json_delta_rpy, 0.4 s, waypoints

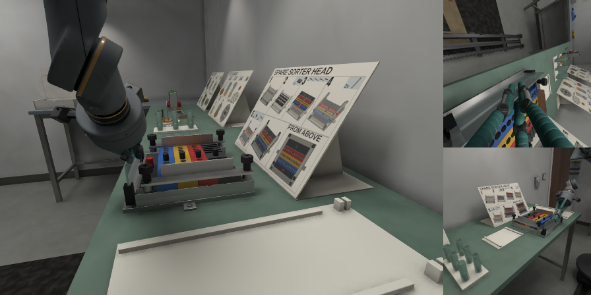R 563 389 72, 39 65 -65, -14 74 66, 9. Base. Camera 354 -135 248, 66 69 -30, 72 -69 -2

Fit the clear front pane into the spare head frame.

{"arm": {"position": {"x": -0.8, "y": 0.4, "z": -8.2}, "rotation": {"roll": 0.0, "pitch": 0.0, "yaw": 0.8}, "grip": 0.00}, "base": {"forward": 0.1, "left": 0.1, "turn_left": 0.0}}
